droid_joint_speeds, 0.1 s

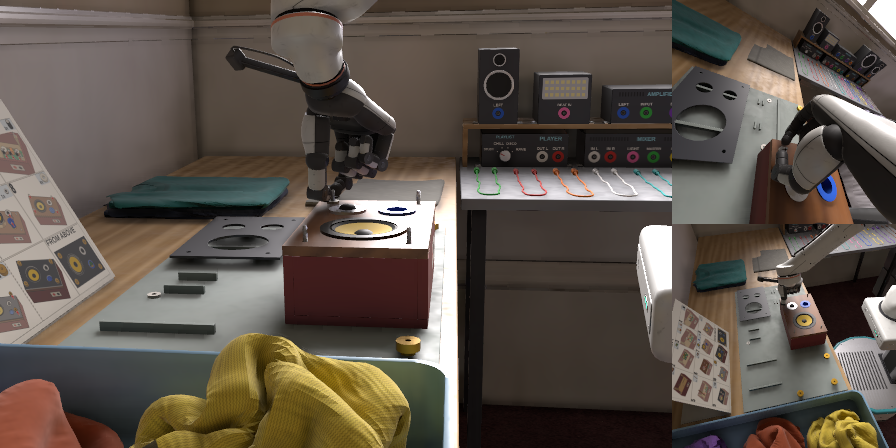R joints -4 25 103 -65 78 107, 607 -111 110, 8 -4 -100, -19 -98 3, 4, tips 25 47 155, 26 82 158, 9 64 89, -15 61 80, -31 59 73. Torso joints 450. Base. Camera 257 999 347, 29 -93 -23, -96 -29 -2

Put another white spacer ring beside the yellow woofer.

[-0.07, -0.06, -0.14, -0.01, 0.14, -0.23, 0.88, 0.002, -0.018, -0.005, -0.001, 0.026, -0.005, 0.000, -0.001, 0.028, 0.000, -0.007, 0.017, 0.004, -0.011, 0.032, 0.000, 0.000, 0.000, 0.00]
